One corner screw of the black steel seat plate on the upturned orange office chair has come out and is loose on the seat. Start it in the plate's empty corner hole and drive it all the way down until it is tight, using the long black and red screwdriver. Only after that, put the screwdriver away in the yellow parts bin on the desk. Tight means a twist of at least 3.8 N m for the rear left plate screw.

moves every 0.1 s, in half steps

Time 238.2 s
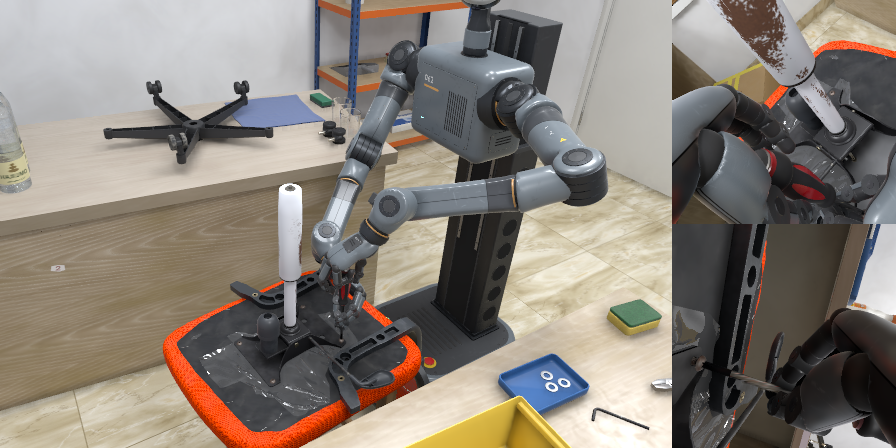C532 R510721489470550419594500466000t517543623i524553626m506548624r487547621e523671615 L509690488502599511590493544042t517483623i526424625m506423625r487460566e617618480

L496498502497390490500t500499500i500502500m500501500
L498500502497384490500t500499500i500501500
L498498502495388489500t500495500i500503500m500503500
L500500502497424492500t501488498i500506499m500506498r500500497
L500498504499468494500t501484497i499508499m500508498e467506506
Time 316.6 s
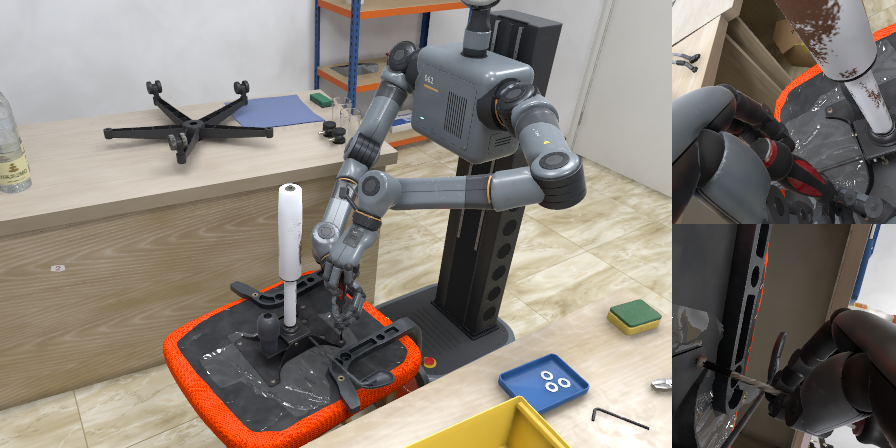C532 R510722489470550419594500466000t516543623i524552625m506550624r488546620e521671615 L509690490502600509548491587044t516484623i526423625m506423625r487460567e605621480

L500498502497420494500
L500500502496468496500
hold
hold
L496500502t500498500i500502500m500502500
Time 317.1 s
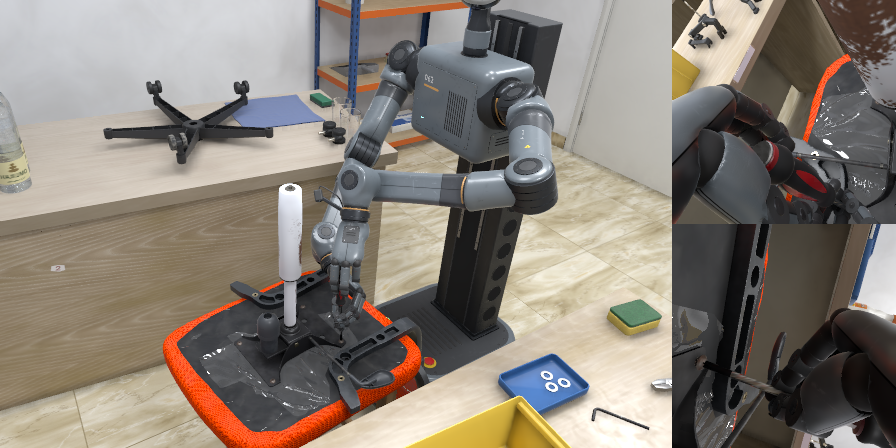C532 R510722489470550419594500466000t516543623i524552625m506550624r488546620e522671615 L509690490502600508514492599044t516484623i526423625m506423625r487460567e596624482

L492500503t500495500i499505500m500505500
Li499505500m500505500
Lt500496500i499506500m500505500
L500500500502500500500t500496500i499506500m500505500
L500500500t500496500i499506500m500505500
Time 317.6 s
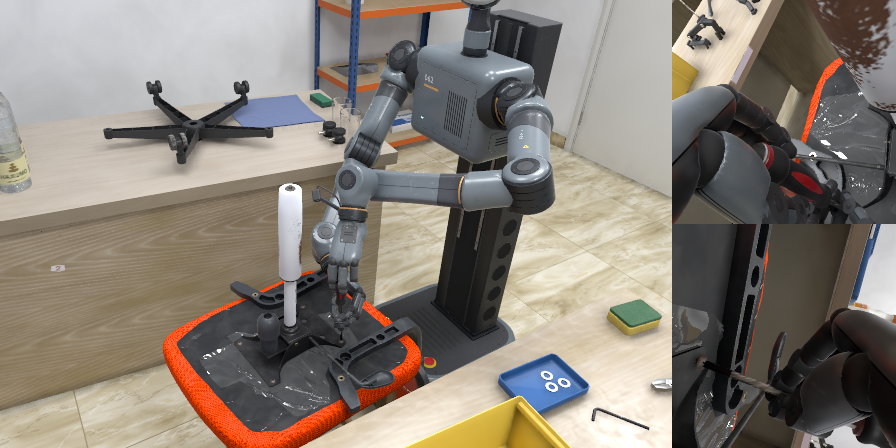C532 R510722489470550419594500466000t516543623i524552625m506550624r488546620e522671615 L507690490502600508514492599031t516478624i526430625m506430625r487460567e595624482

Lt500496500i499506500m500505500
Lt500496500i499506500m500505500
Lt500499500i500501500m500505500
Li500503499m500501500
Lt501487497i499508498m500505498r500500499
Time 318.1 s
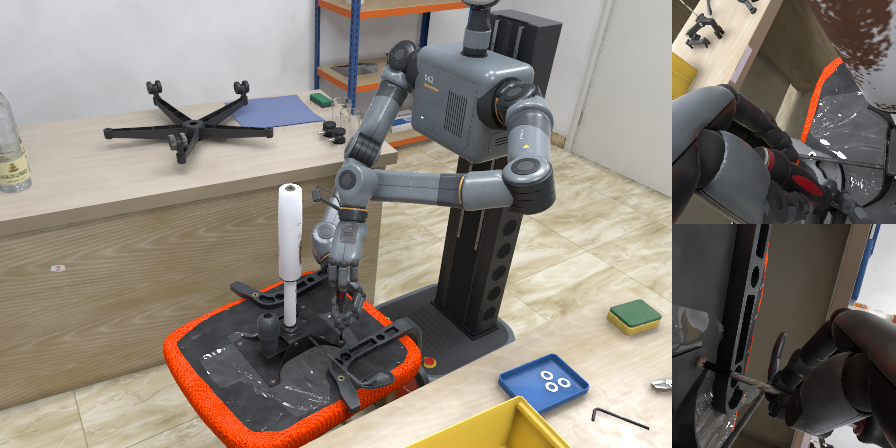C532 R510722489470550419594500466000t516543623i524552625m506550624r488546620e522671615 L507690490502600509514491599024t516476624i525435625m506435625r487460567e595624482

Lt503475492i499514496m500510495r500500497
Lt503475492
Rt502512496i499490496 L502500502498504500500t503475492i499514495m500512495r500500497
Rt502510497m500497499 L503500506496520502500t503475492i499515495r500500497
Rt502509497i499492497m500498499 L507500511496540504500r500500497
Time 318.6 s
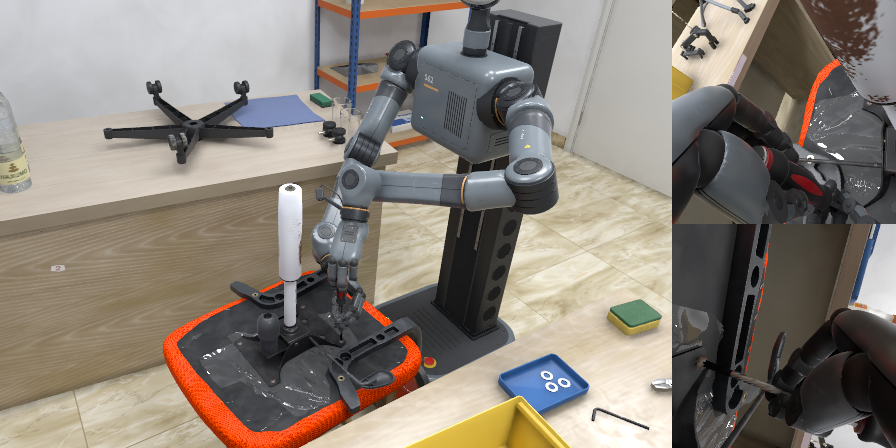C532 R510722489470550419594500466000t516543623i524551625m506550624r488546620e522671615 L508690491502600506524493597021t517474623i525436625m506436624r487460562e597624482

Rt502505498i499493498r500501500 L509502511498570504500t503473491i499516495m500513495r500500497
L509502509498594504500t502469489i499518494m500513494r500500497e574464489
Rm500498499 L509502507498608504500t500466487i498520493m500513494e582454491
Rt501507498e498500500 L507502505500612504500t497467487m500511495r500499498e569456498
Rt502510497m500498499 L504504502500604502500t496467487r500499498e548460502
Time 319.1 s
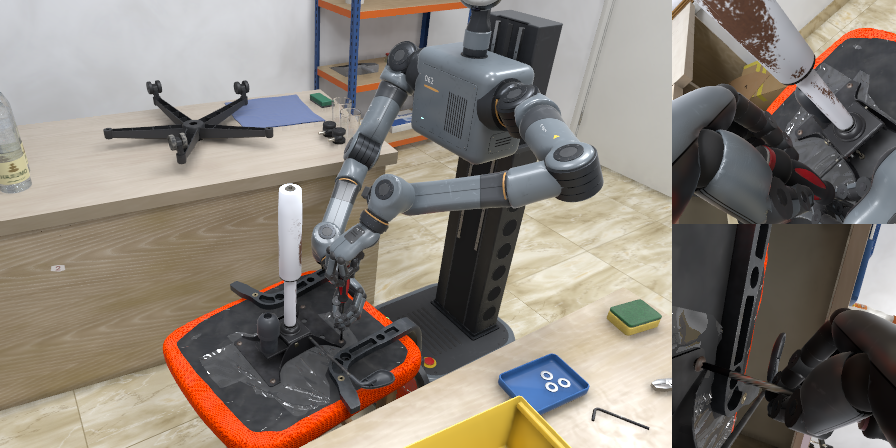C532 R510722488470550419594500466000t516542623i524551625m506550624r487547620e521671615 L510690493502600502590497543019t522473623i525435625m506439624r487459558e614615480

Rt502511496i499492497 L502504498502592502500
Rt502513495i499490496m500497498r500499500 L502504498502582500500e500460502
Rt502514495i499489496m500496498 L502504496502572500500t495467487r500499499
Ri499488495 L501504494502566500500
L501504494500562500500
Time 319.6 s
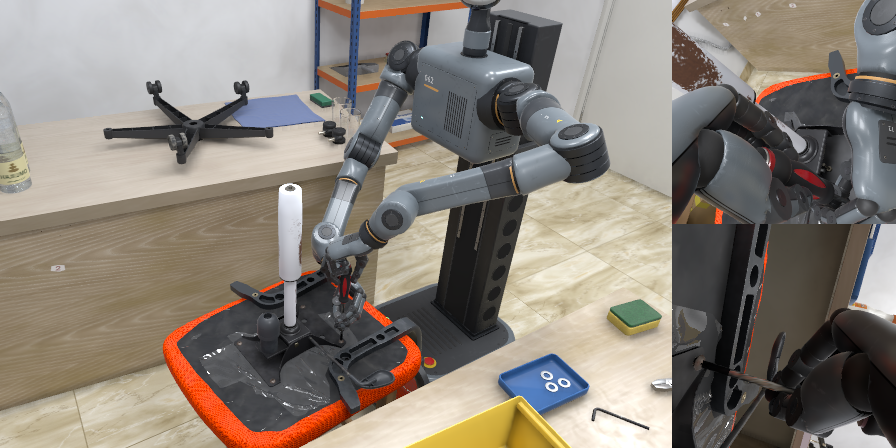C532 R510722488470550419594500465000t516543623i524551625m506551624r488546620e522671614 L510690493501600502597499475020t521473624i525435625m506439624r487458557e614605480

Rt503513495 L500504498500564500500e466492500
Rt503513495 L502504500502568498500
L500504502502570498500t495467487r500499500
L500504502502578498500
L502504500500594498500
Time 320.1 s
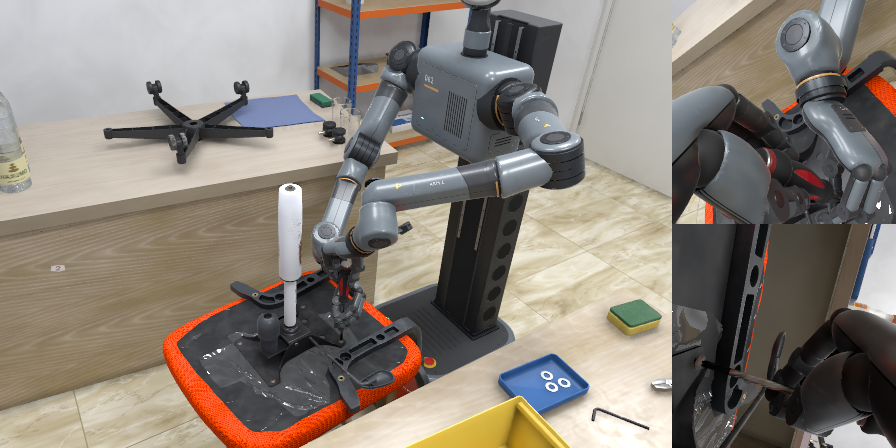C532 R510722489470550419594500465000t516544623i524552625m506551624r488546620e521671615 L510690493501600502562501422019t518473623i525435625m506438624r486457557e605609480

L500504500502608500500e410538514
L498504498504616500500
L497502494504614498500
L497502492504604498500
L497502490504582498500e419518539
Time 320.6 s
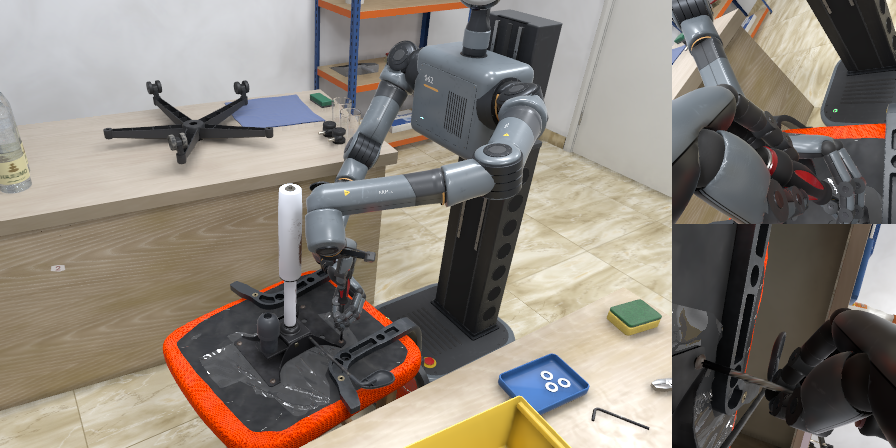C532 R510722488470550419594500465000t516544623i524552625m506551624r488546620e522671614 L509690491501600506471506405019t517473623i525435625m506438624r486457557e580619486

L499502490504554498500t497468487e440506531
L499502490504530498500t497480494i499513496m500507497
Lt500497499i500502499m500502499
Lt501501500i500499500m500499500
Lt500502500i500499500
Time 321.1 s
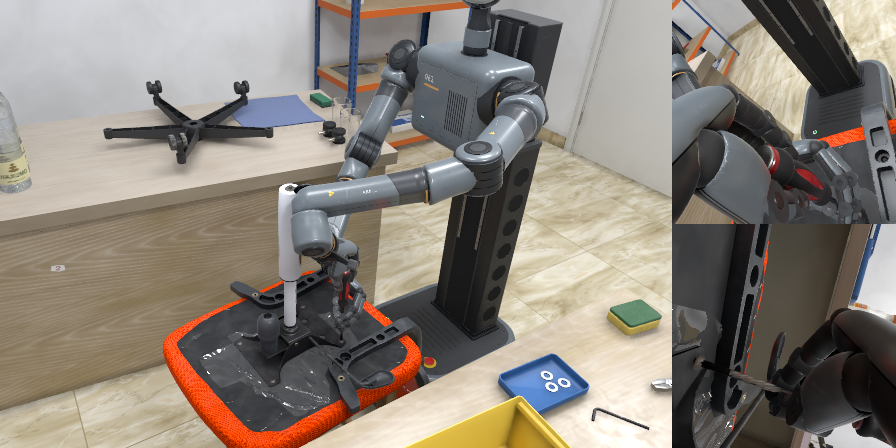C532 R510722488470550419594500466000t516544623i524552625m506551624r488546620e522670614 L509691490502600508454509412023t518475623i525433625m506437624r486457557e572620491

L500500500498502500500t500502500i500499500m500498500
Lt500502500i500498500m500497500
Lt500506500i501492499m500491500r500501503
Lt499509500i501489499m500485500r500501505
Lt499506500i501492499m500485500r500501505
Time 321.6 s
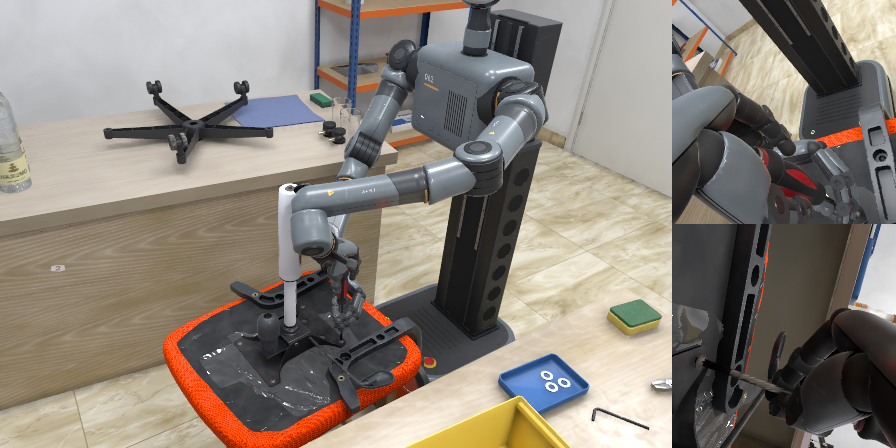C532 R510722489470550419594500465000t516544623i524552625m506551624r488546620e522670614 L509691490503600508453508412041t517482623i526424625m506425624r487458560e572620491

Li500497500m500492500r500501505
Lm500500501r500501505
L500500502m500503500r500501504
Lm500503500
hold
Lr500500501
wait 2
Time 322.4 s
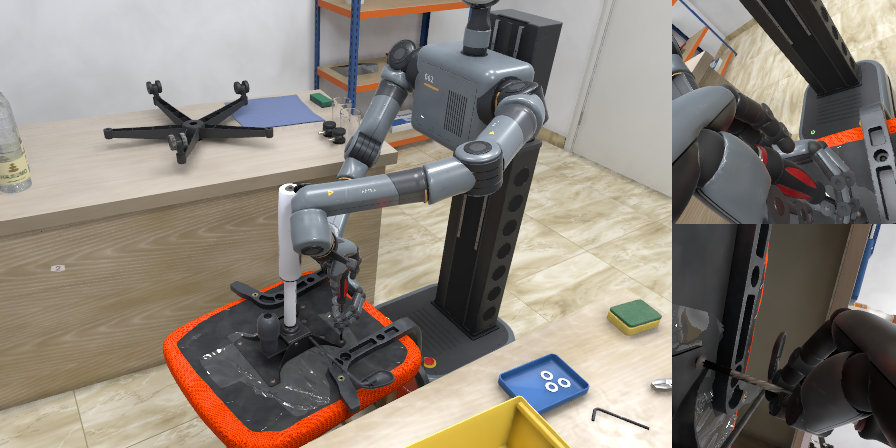C532 R510722489470550419594500466000t516544623i524552625m506551624r488546620e522670614 L509691490503600508453508412044t517484623i526423625m506423624r487460567e572620491

L500500502500458498500
L500500504498414496500
L502500500499392494500e598482455
L504498500499384494500
L502498500499380492500e606462468
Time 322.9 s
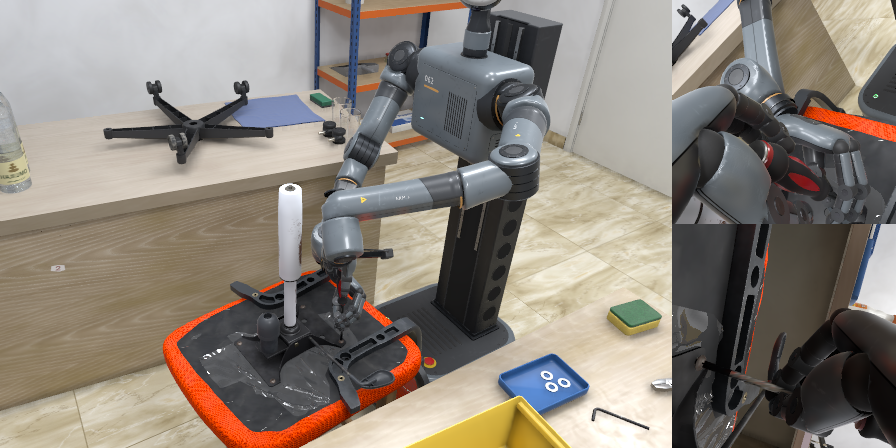C532 R510722488470550419594500466000t516544623i524552625m506551624r488546620e521671615 L509691490503600507524506403044t517484623i526423625m506423624r487460567e590617482

L500498500499382494500
L500498500498396496500
L502498500498412496500e557448499
Re500502500 L498498500498420498500
L498498502498432498500
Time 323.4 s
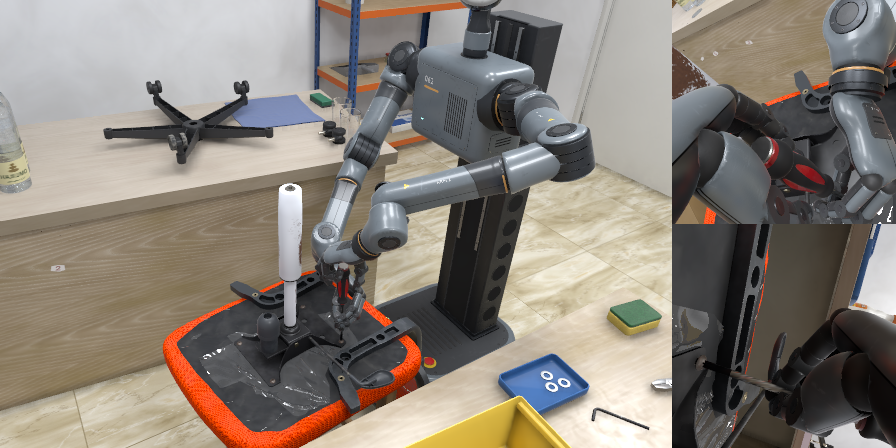C532 R510722489470550419594500466000t516544623i524552625m506551624r488546620e521671615 L509691490503600507592500460044t517484623i526423625m506423624r487460567e608604480

L500498504500442498500
L502500504500446498500e520498500
L500500504498448498500e527524497
L502502504498440496500e531548496
L500502502498426496500e525568495
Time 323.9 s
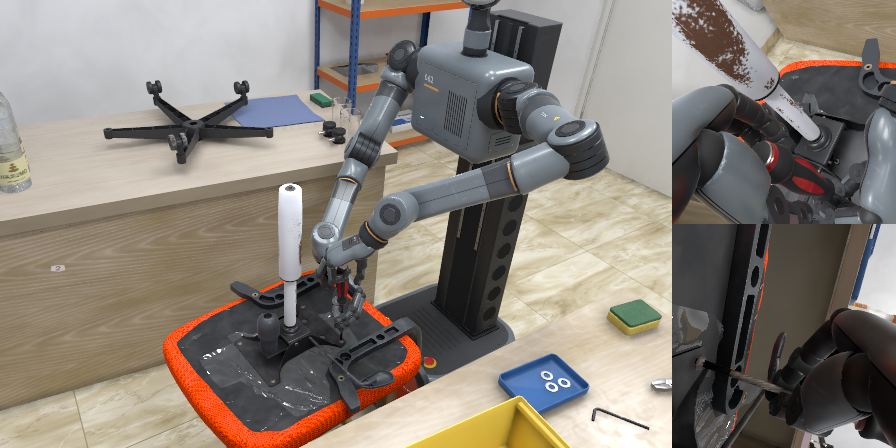C532 R510722489470550419594500466000t516544623i524552625m506551624r488546620e522671615 L509691491504600508599495512044t517484623i526423625m506423624r487460567e614605480

L498500500496416496500
L496498500496402496500
L496498500497388494500
L496500502497382492500
L496498502495384491500
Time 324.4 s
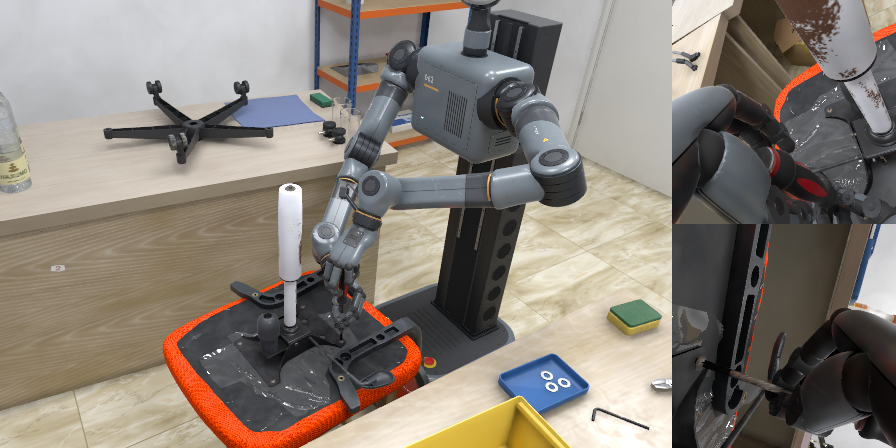C532 R510722489470550419594500466000t516544623i524552625m506551624r488546620e522671615 L509691490502600509547491588044t517484623i526423625m506423624r487460567e605619480

L498498502495422493500
L500500502496470496500
L502500502500494498500
hold
Lt500499500i500502500m500502500
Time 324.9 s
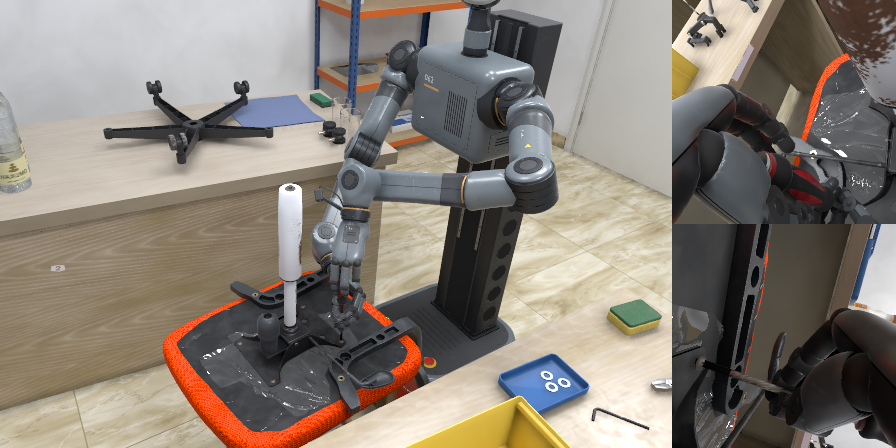C532 R510722489470550419594500466000t516544623i524552625m506551624r488546620e522671615 L509690490501600508514492599044t517484623i526423625m506423624r487460567e596623482

L500500504t500498500i500501500m500501500
L499500510500502498500t501489499i500505499m500505499r500500498
L501500510t500497500i500504500m500503500r500501500
Lt500496500i500505500m500505500r500500501
Lt500498501i500504501m500504501r500500501
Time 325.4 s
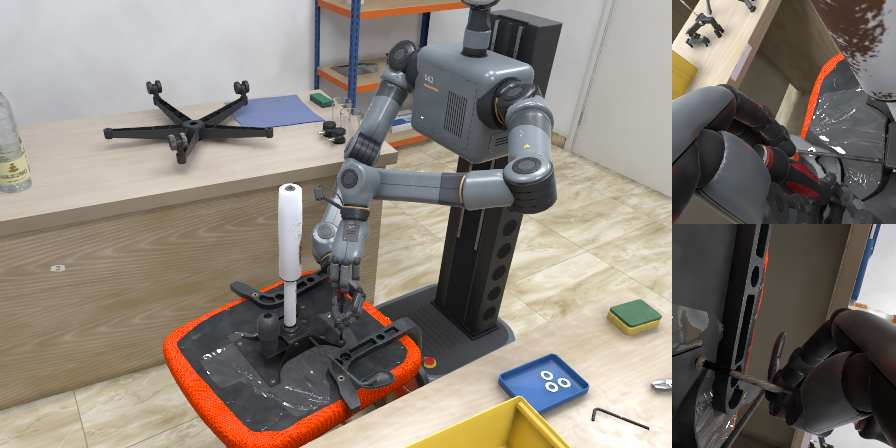C532 R510722489470550419594500466000t516544623i524552625m506551624r488546620e522671615 L509691492503600508515491599033t517478623i526428625m506428624r487460567e596623482

Li500505500m500504500
Lt500496500i499505500m500505500
Lt500495500i499506500m500505500
Lt500495500i500501500m500505500
Lt500500499m500502500
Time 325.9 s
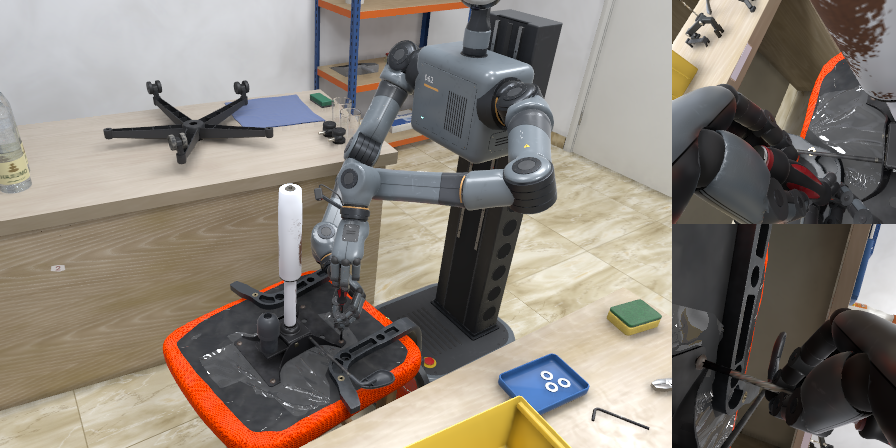C532 R510722489470550419594500466000t516544623i524552625m506551624r488546620e522671615 L509690492503600508515491599024t517475624i525433625m506434625r487460567e596623482

Lt501487497i499508498m500505498r500500499
Lt502476492i499514496m500511495r500500497
Lt502475492i499514496
Li499514496m500511496r500500497
L500498502498514502500t503476492r500500497
